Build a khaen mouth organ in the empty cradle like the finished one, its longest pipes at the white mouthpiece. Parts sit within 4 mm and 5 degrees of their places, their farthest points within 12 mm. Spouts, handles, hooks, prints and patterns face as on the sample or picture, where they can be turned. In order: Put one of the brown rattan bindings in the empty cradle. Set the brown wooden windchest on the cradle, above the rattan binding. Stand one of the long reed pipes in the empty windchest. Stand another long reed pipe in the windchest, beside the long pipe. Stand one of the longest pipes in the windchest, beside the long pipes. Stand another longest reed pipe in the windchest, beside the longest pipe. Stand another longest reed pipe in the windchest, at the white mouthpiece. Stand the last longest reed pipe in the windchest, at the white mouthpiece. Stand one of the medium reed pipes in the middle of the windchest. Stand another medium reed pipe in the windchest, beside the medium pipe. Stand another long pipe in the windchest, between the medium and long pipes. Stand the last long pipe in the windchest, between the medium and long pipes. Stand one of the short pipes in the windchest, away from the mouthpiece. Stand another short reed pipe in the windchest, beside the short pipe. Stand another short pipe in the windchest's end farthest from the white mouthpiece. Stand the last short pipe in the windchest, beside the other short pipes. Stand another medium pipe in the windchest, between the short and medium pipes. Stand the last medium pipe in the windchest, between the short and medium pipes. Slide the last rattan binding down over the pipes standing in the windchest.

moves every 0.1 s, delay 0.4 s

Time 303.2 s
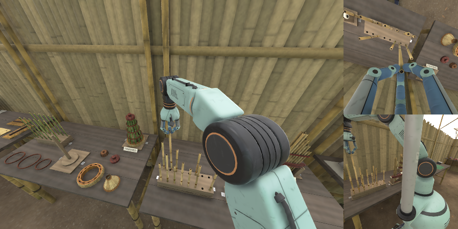C534 R496602365500600500408500539005t500490646i511507646m492504646e528539284 E511534

R546492483t500514492i480488487m520490487
R550492488t500516491i478487485m522489485
R551492490t500517490i477487484m523489484
R551492490500501500500
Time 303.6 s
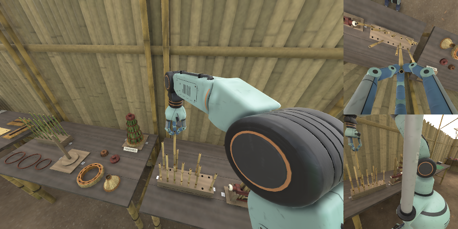C534 R506595354500600500408500540006t500490646i512507646m492504646e537526271 E511534

R552492490
R552492490500501499500
R551492491
R551492490
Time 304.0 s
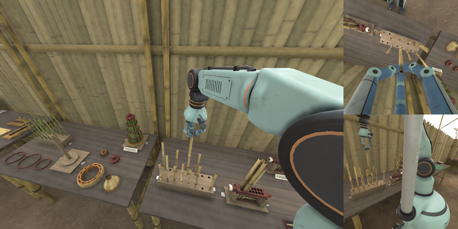C534 R525592349499600500408499540005t500490646i512506646m492504646e544522264 E511534

R551493486500501500500
R549496482
R548498478499501499500
R546500476
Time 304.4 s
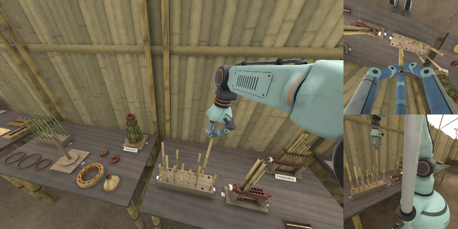C534 R551588344499600501409499542005t500490646i511507646m492504646e552518256 E511534

R546501474500501499500
R546501474
R543501476i477486483
R537501479
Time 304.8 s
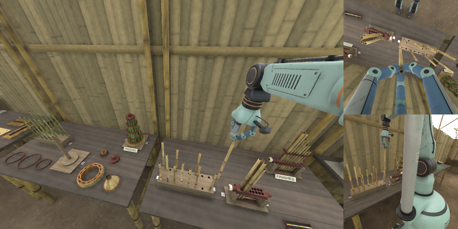C534 R569587337499600501410499543005t500490646i511507646m492504646e555517251 E511534

R528500484
R518500490
R508500495
R503500498500501500500
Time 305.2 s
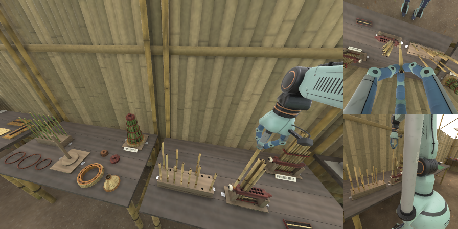C534 R591587325499600501410498543005t500490646i512506646m492504646e557515245 E511534

R500500500
hold
R500500500499500499500
R500500500
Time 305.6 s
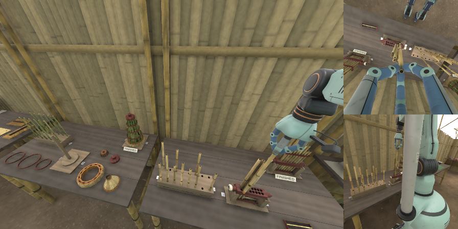C534 R598587321499600501410499543005t500490646i512506646m492504646e558515244 E511534

R500500500500500500500
hold
R500500500
hold
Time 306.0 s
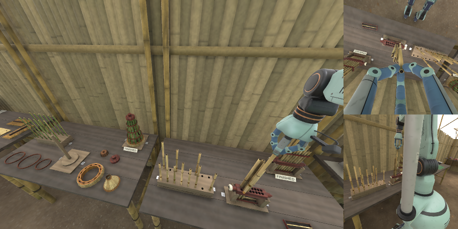C534 R598587321500600500410500544005t500490646i512506646m492504646e558515244 E511534

R500500502
R501501508
R503501514499500501500
R504502517
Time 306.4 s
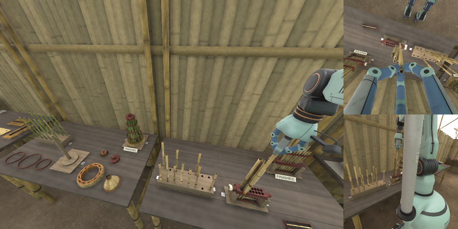C534 R598587321499600500410499544005t500490646i512506646m492504646e558515244 E511534

R503503514500500501500
R502505508
R501507502t501517490i477485483m523490484
R500509500500500500500
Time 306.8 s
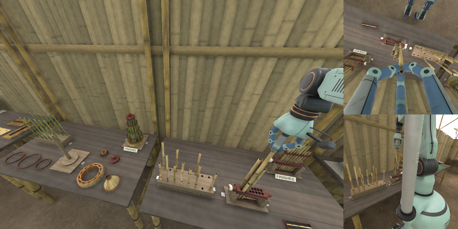C534 R599588325499600499410499544005t500490646i512506646m492504646e560516247 E511534

R500508500
R500505500
hold
hold
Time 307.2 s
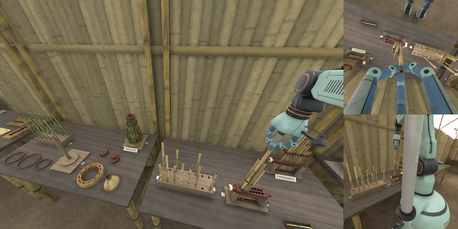C534 R600591328498600499410498544005t500490646i512506646m492504646e562517251 E511534

R500511500
R500522500
R500532500
R500537500
